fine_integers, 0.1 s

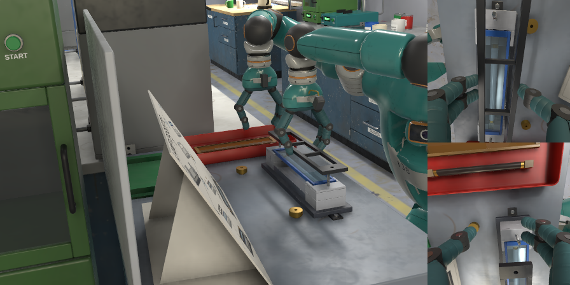R 356 -327 937, 1 1 -100, -93 36 0, 63, tips 0 -41 145, 12 39 146, -12 40 146. L 405 -115 935, -1 1 -100, 95 -33 -1, 50, tips 0 33 145, 12 -33 146, -12 -33 146. Base. Camera 1183 711 1334, -52 -79 -32, -83 56 -6
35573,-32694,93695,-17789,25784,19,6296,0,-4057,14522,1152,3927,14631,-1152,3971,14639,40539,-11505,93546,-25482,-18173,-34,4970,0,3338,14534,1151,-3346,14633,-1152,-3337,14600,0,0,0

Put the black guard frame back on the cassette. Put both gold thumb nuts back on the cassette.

35252,-34811,93804,-22330,21976,-33,6355,0,-4082,14522,1151,3884,14635,-1151,3985,14641,38726,-14111,93122,-25480,-18164,105,3509,0,607,13720,1152,-1080,14043,-1151,-976,13925,-19,-8,-2
